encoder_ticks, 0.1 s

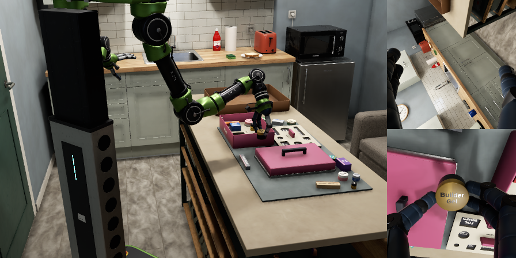R joints 28 17 95 -43 -108 -103, 468 -504 136, 0 0 -100, 50 87 0, 36, tips 0 -27 145, 12 26 147, -12 26 146. L joints 26 -3 142 0 -109 -48, 499 350 315, 89 -10 -45, -36 45 -82, 126, tips 0 75 145, 12 -74 147, -12 -74 147. Torso joints 756. Base. Camera -1055 -1222 827, 75 54 -38, 58 -82 -2
2363,2237,3129,1564,821,881,36,0,-27,145,12,26,147,-12,26,146,2345,2013,3662,2051,807,1506,126,0,75,145,12,-74,147,-12,-74,147,756,0,0,2048

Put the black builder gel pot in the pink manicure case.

2280,2289,3053,1572,852,887,21,0,-19,143,12,19,145,-12,20,145,2345,2013,3662,2051,807,1506,126,0,75,145,12,-74,147,-12,-74,147,756,0,0,2048
